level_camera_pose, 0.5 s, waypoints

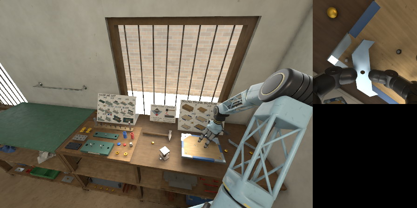R 448 771 659, 0 100 -1, -88 0 -48, 18, tips 0 -25 158, 30 100 174, 0 16 160, -30 100 174. Base. Head -12 33. Camera 871, 0 55 83, 100 0 0
R612693415500600499412500452018t500500500i500500500m500500500r500500500 B500500500 E500500

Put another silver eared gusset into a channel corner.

R616693415500600499411500454003t500503499i500501499m500494498
